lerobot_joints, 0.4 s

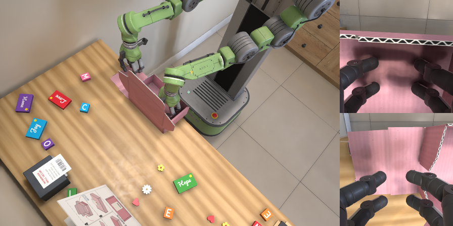R joints 2 22 58 23 49 -121 -50, 640 -190 94, 7 12 -99, -1 99 12, 24, tips 18 -20 146, 18 20 146, -18 21 147, -18 -20 146. L joints -17 31 39 20 36 -109 -36, 621 27 17, 0 -1 -100, -2 100 -1, 44, tips 18 29 146, 18 -31 146, -18 -30 146, -18 29 146. Torso joints 703. Base. Camera 1129 355 1140, -40 -24 -89, -70 70 13
{"right_j1.pos": 2.4, "right_j2.pos": 21.8, "right_j3.pos": 57.6, "right_j4.pos": 22.5, "right_j5.pos": 49.0, "right_j6.pos": -121.4, "right_j7.pos": -50.0, "right_grip.pos": 19, "right_thumb_x.pos": 18.4, "right_thumb_y.pos": -19.7, "right_thumb_z.pos": 146.2, "right_index_x.pos": 18.4, "right_index_y.pos": 20.1, "right_index_z.pos": 146.4, "right_middle_x.pos": -18.4, "right_middle_y.pos": 20.6, "right_middle_z.pos": 147.1, "right_ring_x.pos": -18.4, "right_ring_y.pos": -20.2, "right_ring_z.pos": 146.5, "left_j1.pos": -17.4, "left_j2.pos": 31.4, "left_j3.pos": 39.4, "left_j4.pos": 19.6, "left_j5.pos": 35.7, "left_j6.pos": -109.5, "left_j7.pos": -36.3, "left_grip.pos": 35, "left_thumb_x.pos": 17.9, "left_thumb_y.pos": 29.5, "left_thumb_z.pos": 146.1, "left_index_x.pos": 18.4, "left_index_y.pos": -30.6, "left_index_z.pos": 146.5, "left_middle_x.pos": -18.4, "left_middle_y.pos": -30.1, "left_middle_z.pos": 146.4, "left_ring_x.pos": -18.4, "left_ring_y.pos": 28.7, "left_ring_z.pos": 146.0, "t1.pos": 703.4, "forward.pos": 0.0, "left.pos": 0.0, "turn_left.pos": 0.0}

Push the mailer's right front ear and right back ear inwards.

{"right_j1.pos": 2.4, "right_j2.pos": 23.7, "right_j3.pos": 55.6, "right_j4.pos": 21.8, "right_j5.pos": 48.5, "right_j6.pos": -120.6, "right_j7.pos": -50.5, "right_grip.pos": 19, "right_thumb_x.pos": 18.4, "right_thumb_y.pos": -20.2, "right_thumb_z.pos": 146.7, "right_index_x.pos": 18.4, "right_index_y.pos": 20.0, "right_index_z.pos": 146.5, "right_middle_x.pos": -18.4, "right_middle_y.pos": 20.5, "right_middle_z.pos": 147.1, "right_ring_x.pos": -18.4, "right_ring_y.pos": -20.3, "right_ring_z.pos": 146.9, "left_j1.pos": -16.7, "left_j2.pos": 34.6, "left_j3.pos": 33.2, "left_j4.pos": 18.9, "left_j5.pos": 33.1, "left_j6.pos": -104.9, "left_j7.pos": -39.2, "left_grip.pos": 35, "left_thumb_x.pos": 19.0, "left_thumb_y.pos": 29.7, "left_thumb_z.pos": 146.7, "left_index_x.pos": 18.4, "left_index_y.pos": -30.2, "left_index_z.pos": 146.8, "left_middle_x.pos": -18.4, "left_middle_y.pos": -30.3, "left_middle_z.pos": 146.5, "left_ring_x.pos": -18.4, "left_ring_y.pos": 30.7, "left_ring_z.pos": 146.6, "t1.pos": 702.7, "forward.pos": 0.1, "left.pos": 0.0, "turn_left.pos": 0.0}
